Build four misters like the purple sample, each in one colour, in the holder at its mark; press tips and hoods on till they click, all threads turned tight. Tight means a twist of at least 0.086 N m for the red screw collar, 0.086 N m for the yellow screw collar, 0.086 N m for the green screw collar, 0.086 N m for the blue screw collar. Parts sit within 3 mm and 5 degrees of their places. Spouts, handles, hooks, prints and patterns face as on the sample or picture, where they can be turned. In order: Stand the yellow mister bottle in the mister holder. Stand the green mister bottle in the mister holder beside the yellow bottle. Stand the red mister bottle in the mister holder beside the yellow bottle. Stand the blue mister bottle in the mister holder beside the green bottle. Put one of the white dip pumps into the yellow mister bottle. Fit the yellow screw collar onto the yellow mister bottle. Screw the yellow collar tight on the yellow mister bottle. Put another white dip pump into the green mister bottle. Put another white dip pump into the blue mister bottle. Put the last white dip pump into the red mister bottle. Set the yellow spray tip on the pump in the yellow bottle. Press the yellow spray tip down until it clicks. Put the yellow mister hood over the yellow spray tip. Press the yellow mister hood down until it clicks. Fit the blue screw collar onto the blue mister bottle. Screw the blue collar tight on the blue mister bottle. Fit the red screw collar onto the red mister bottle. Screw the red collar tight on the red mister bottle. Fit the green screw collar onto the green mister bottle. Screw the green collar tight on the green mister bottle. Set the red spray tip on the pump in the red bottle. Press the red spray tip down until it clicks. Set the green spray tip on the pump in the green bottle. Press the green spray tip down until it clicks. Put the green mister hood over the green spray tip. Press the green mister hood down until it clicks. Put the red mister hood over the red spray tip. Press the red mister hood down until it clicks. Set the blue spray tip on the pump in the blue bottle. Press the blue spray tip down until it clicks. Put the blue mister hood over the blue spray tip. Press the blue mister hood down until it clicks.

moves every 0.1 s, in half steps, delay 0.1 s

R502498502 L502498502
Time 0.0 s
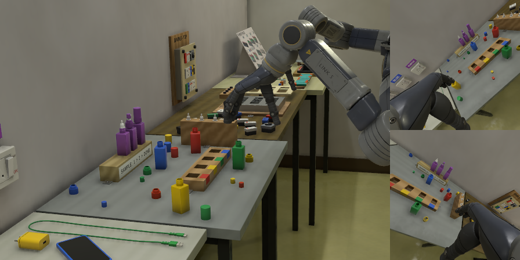C515 R569579685500600500410500544096t515488623i521606624m504606625r487607622l472604602e632546739 L540578579500600500590500456096t515512623i521394624m504394625r487393622l472396602e605578527

R502494502 L502494502
R504482500e500484500 L504482500e498484500
R504466500e500470500 L504466500e500468500
R504454500e500458500 L504452500e498456500
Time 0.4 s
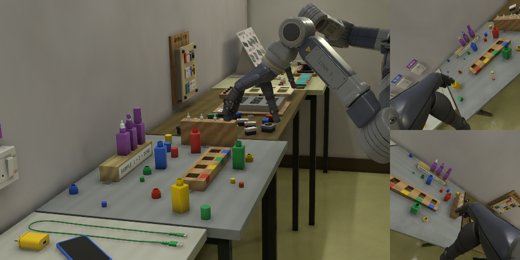C515 R569576685501600500410500544096t515488623i521606624m504606625r487607622l472604602e632544739 L540575579501600500590500456096t515512623i521394624m504394625r487393622l472396602e605577527

R504450502e500456498 L504448502e494452501
R502454502e500460498 L502454502e494456501
R502464502e500466500 L502464502e498464502
R502464500e500464500 L502462502e500464502
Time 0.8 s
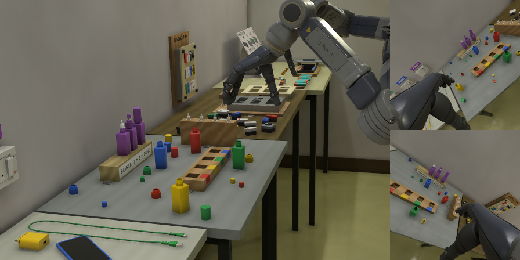C515 R569566685500600500410500544096t515488623i521606624m504606625r487607622l472604602e632535739 L540565579500600500590500456096t515512623i521394624m504394625r487393622l472396602e605567527

R502460500e500460500 L502458502e500460502
R504456502e500458500 L504454500e498456500
R504460502e500462500 L504458500e500460500
R502470502e500466502 L502470500e504468502
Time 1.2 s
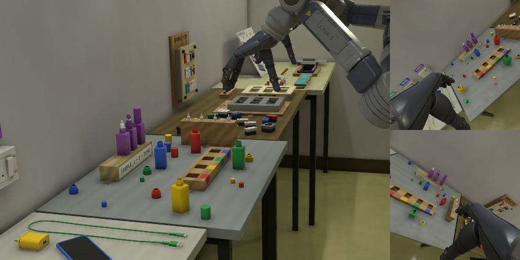C515 R569556685500600500410500544096t515488623i521606624m504606625r487607622l472604602e632524739 L540555578500600500590500456096t515512623i521394624m504394625r487393622l472396602e605556527

L502488502
hold
hold
hold
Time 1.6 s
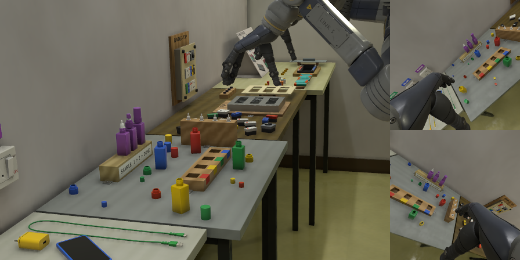C515 R569555685501600500410500544096t515488623i521606624m504606625r487607622l472604602e632522739 L540554579500600500590500456096t515512623i521394624m504394625r487393622l472396602e605554528

hold
hold
B504501501
B512502503
B522503506
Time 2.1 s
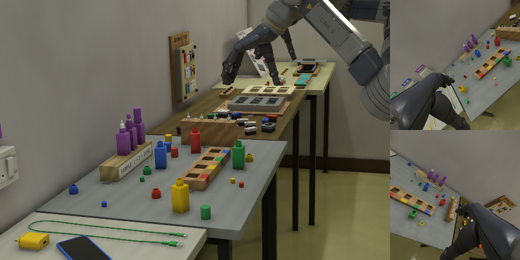C515 R569554685500600500410500544096t515488623i521606624m504606625r487607622l472604602e632522739 L540554578500600500590500456096t515512623i521394624m504394625r487393622l472396602e605554528

B530504508
B537505510
B543507512
B548508514
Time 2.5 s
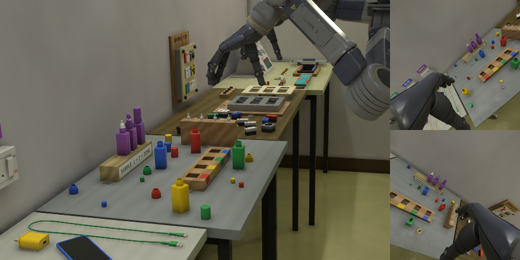C515 R555555687500600500409500542096t515488623i521606624m504606625r487607622l472604602e617522742 L529554579500600500591500458096t515512623i521394624m504394625r487393622l472396602e595554530

B551508514
B554508515
B555508515
R504498502 B555508515
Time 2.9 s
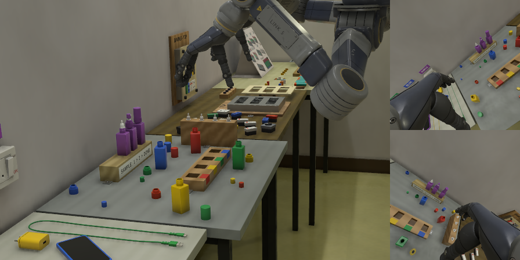C515 R531555688500600500407500538096t515488623i521606624m504606625r487607622l472604602e591522746 L509554579500600500593500462096t515512623i521394624m504394625r487393622l472396602e578554533

B553508515
B550508514
B546507513
B540506511
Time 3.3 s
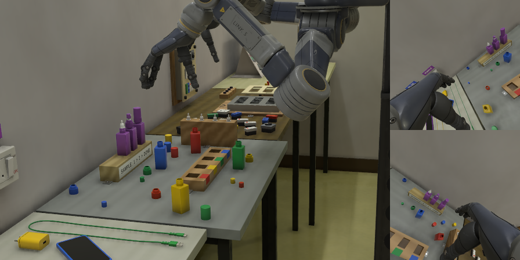C515 R505555688501600500406501534096t515488623i521606624m504606625r487607622l472604602e563522749 L489554579501600500594499466096t515512623i521394624m504394625r487393622l472396602e560554535

B534505510
B526504507
B518503505
B509502503
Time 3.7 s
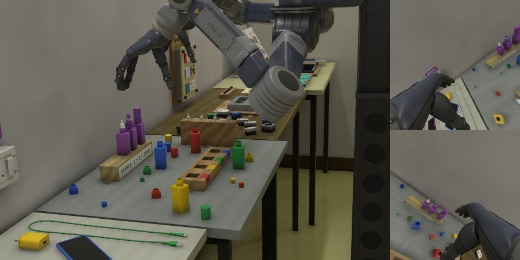C515 R488555687501600500405501531096t515488623i521606624m504606625r487607622l472604602e542522750 L474554578501600500595499469096t515512623i521394624m504394625r487393622l472396602e547554536

hold
hold
hold
hold
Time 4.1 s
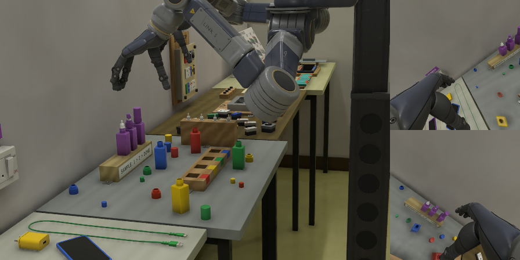C515 R487554687500600500405500530096t515488623i521606624m504606625r487607622l472604602e542522750 L474554577500600500595500470096t515512623i521394624m504394625r487393622l472396602e547554536

hold
hold
hold
hold
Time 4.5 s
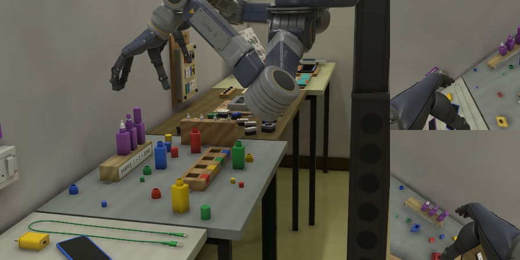C515 R486555687501600500405500530096t515488623i521606624m504606625r487607622l472604602e542522750 L474554577501600500595500470096t515512623i521394624m504394625r487393622l472396602e546554536

E498502
E482513
E456532
E432549
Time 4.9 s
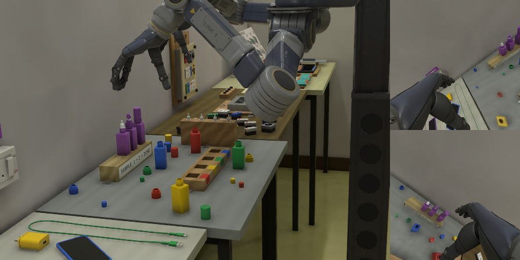C515 R487554687500600500405500530096t515488623i521606624m504606625r487607622l472604602e541522750 L474554577500600500595500470096t515512623i521394624m504394625r487393622l472396602e546554536

R502500502 E425554
L502498502 E441542
hold
hold
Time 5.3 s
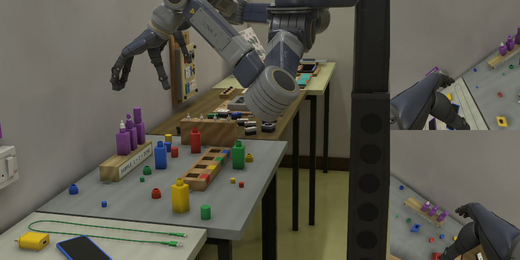C515 R486555687500600500405500530096t515488623i521606624m504606625r487607622l472604602e541522750 L474554577500600500595500470096t515512623i521394624m504394625r487393622l472396602e546554536

hold
hold
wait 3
Lm500502500
Li498500500m500519499r500511501l500502501
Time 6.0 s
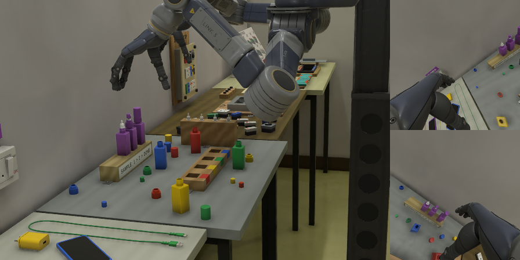C515 R487555687500600500405500530096t515488623i521606624m504606625r487607622l472604602e541522750 L474554577500600500595500470096t515512623i521394624m504394625r487393622l472396602e546554536

Li496500500m500544485r500542494l502524507
Li495500500m502554462r502563467l506554496
Lm502539457r503549448l507560468
Li498500500m502516471r502521458l505536455
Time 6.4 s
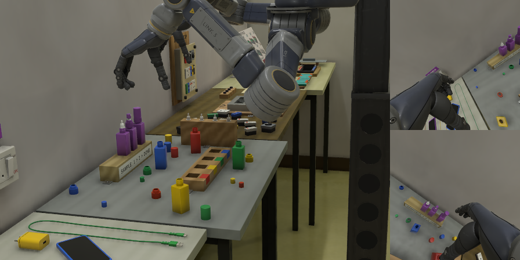C515 R486555687500600500405500530096t515488623i521606624m504606625r487607622l472604602e541522750 L474554577500600500595500470080t515512623i517394624m504441608r488440612l475426609e546554536

Ll501510466
Lm500501494l500499485
Lt500499500i500501500m500500495r500499495
R505504515500498500500 L512510505500496500500t500491501i500509501r500499496l500499497
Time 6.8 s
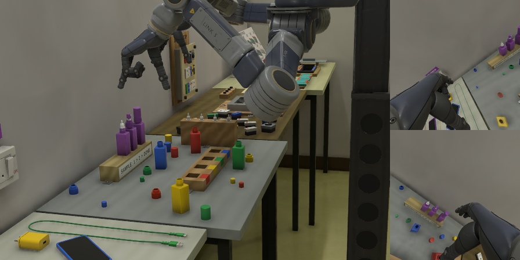C515 R487555687500600500405500530096t515488623i521606624m504606625r487607622l472604602e541522750 L474554577500600500595500470072t515512623i515395624m506457578r490461570l478462562e546554536

R507514536500496500500 L528526508500492500500t500486501i500512501
R507524563500488500500 L544548511500478500500t500485501i500515501
R510534585500478500500 L553570515500460500500t500487500i500514500l501500500
R511540595498472501500e589546574 L554586516498450501500t500487500i500513500e556566524
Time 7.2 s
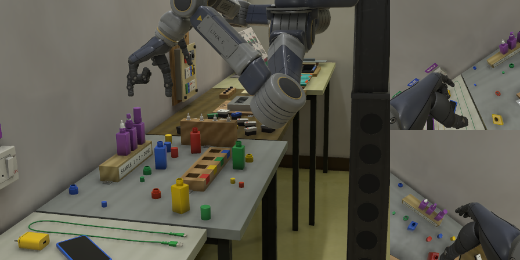C515 R487558694501600501403501526096t515488623i521606624m504606625r487607622l472604602e547525756 L479560578501600500598499478051t515499624i515408625m506456574r490460566l478461560e551559537

R511540599498470501500e597546566 L549592514498448501500t500487500i500512500e555566533
R510540598501470502500e596548551 L541596510500448500500t500488500i500512500e551570542
R510542598501472502500e592548540 L532598509500448500500t500490500i500510500e547570550
R510542598500472500500 L523600505500448500500t500493500i500505500e545562555
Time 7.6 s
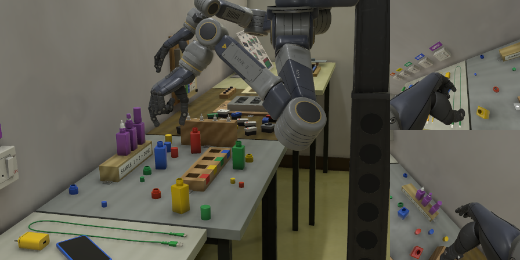C515 R489567715500600500400500504096t515488623i521606624m504606625r487607622l472604602e567536770 L489580581500600500599500517027t515483624i515425625m506456574r490460566l479461560e564575545

R510540596500470500500 L516600503498448501500t500498500i500503500e541546548
R510534583501476502500 L509586503498462501500t500501500i500501500e520480483
R508528565501486502500 L506568500498480501500t501492498i501510498m500500499r500500498l500500499e503434436
R506516538502494499500 L504544494500490500500t500499500i499500500m500500501r500500499l500501500e496450453
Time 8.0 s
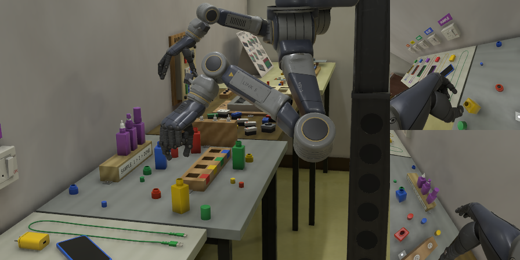C515 R491575736500600499401500484096t515488623i521606624m504606625r487607622l472604602e584545775 L492601583499600500587500550019t515477624i516430625m506457574r490460566l479461560e572582551

R502506514502498499500 L503520497t500492499i500507499m500500499r500500499l500500499e498484488
Lt499502501i499496501m500500501r500500501l500500501
hold
hold
